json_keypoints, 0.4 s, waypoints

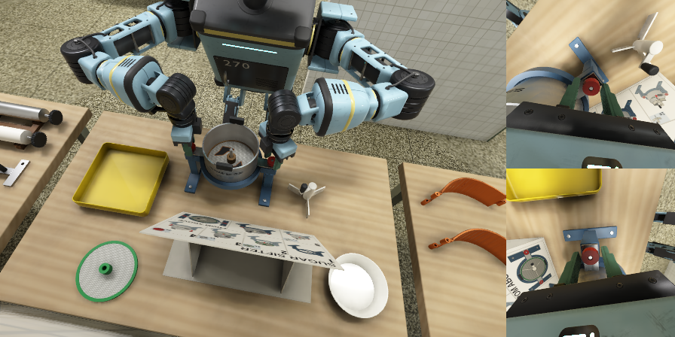R 462 -123 153, -1 0 -100, -99 -15 1, 39. L 461 128 153, 1 0 -100, 76 65 0, 39. Base. Camera 897 104 803, -52 -4 -85, -17 98 6
{"right": {"points": [463.1, -123.2, 273.3, 491.1, -118.8, 153.1, 433.0, -127.7, 153.6]}, "left": {"points": [460.4, 128.5, 273.3, 483.6, 147.3, 153.4, 439.0, 109.0, 153.2]}, "base": [0.0, 0.0, 0.000]}

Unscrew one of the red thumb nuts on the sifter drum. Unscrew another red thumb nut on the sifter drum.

{"right": {"points": [463.0, -122.9, 272.4, 482.0, -122.9, 152.3, 442.2, -123.5, 152.6]}, "left": {"points": [460.4, 129.0, 273.3, 478.0, 138.9, 153.3, 444.6, 117.3, 153.2]}, "base": [-0.1, -0.1, 0.000]}
